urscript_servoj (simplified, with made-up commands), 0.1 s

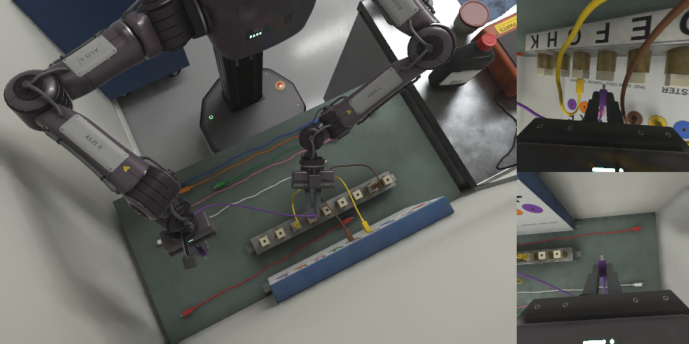R joints 128 72 -124 105 -70 0 -58, 529 -382 229, 37 0 -93, 0 -100 0, 12. L joints 86 14 -132 98 25 -57 100, 570 -80 118, 87 -39 -31, 41 91 0, 12. Torso joints 735. Base. Camera 602 -259 1143, -19 9 -98, 44 90 0
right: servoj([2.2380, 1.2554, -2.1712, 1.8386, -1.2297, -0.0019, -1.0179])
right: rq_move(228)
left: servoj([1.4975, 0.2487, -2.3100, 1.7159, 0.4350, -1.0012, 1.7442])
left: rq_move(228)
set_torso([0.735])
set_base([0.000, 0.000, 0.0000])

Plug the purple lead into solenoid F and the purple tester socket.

right: servoj([2.2399, 1.2549, -2.1702, 1.8384, -1.2324, -0.0004, -1.0174])
right: rq_move(255)
left: servoj([1.4609, 0.2576, -2.2958, 1.6978, 0.4699, -0.9867, 1.6920])
left: rq_move(255)
set_torso([0.734])
